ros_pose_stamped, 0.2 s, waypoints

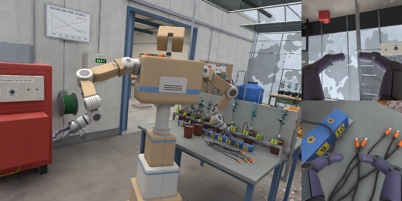R -83 -608 72, -38 -60 -70, -84 54 0, 29, tips 0 -24 130, 0 22 131. L -276 680 212, -18 84 -51, -98 -21 0, 25, tips 0 21 130, 0 -20 131. Base. Camera -1285 517 625, 94 -30 -18, -29 -95 9
right_pose: {position: {x: -0.0833, y: -0.6084, z: 0.0717}, orientation: {x: 0.443, y: -0.809, z: 0.185, w: 0.339}}
right_gripper: {position: 0.0294}
right_thumb: {thumb_x: 0.0000, thumb_y: -0.0236, thumb_z: 0.1297}
right_index: {index_x: 0.0000, index_y: 0.0225, index_z: 0.1305}
left_pose: {position: {x: -0.2763, y: 0.6800, z: 0.2116}, orientation: {x: -0.675, y: 0.546, z: 0.388, w: 0.311}}
left_gripper: {position: 0.0248}
left_thumb: {thumb_x: 0.0000, thumb_y: 0.0210, thumb_z: 0.1304}
left_index: {index_x: 0.0000, index_y: -0.0204, index_z: 0.1306}
base: {forward: 0.0000, left: 0.0000, turn_left: 0.000}

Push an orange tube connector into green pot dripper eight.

right_pose: {position: {x: -0.0900, y: -0.6166, z: 0.0668}, orientation: {x: 0.497, y: -0.771, z: 0.216, w: 0.334}}
right_gripper: {position: 0.0363}
right_thumb: {thumb_x: 0.0000, thumb_y: -0.0268, thumb_z: 0.1297}
right_index: {index_x: 0.0000, index_y: 0.0261, index_z: 0.1305}
left_pose: {position: {x: -0.2765, y: 0.6801, z: 0.2114}, orientation: {x: -0.675, y: 0.546, z: 0.387, w: 0.311}}
left_gripper: {position: 0.0246}
left_thumb: {thumb_x: 0.0000, thumb_y: 0.0211, thumb_z: 0.1306}
left_index: {index_x: 0.0000, index_y: -0.0211, index_z: 0.1305}
base: {forward: 0.0000, left: -0.0001, turn_left: 0.000}
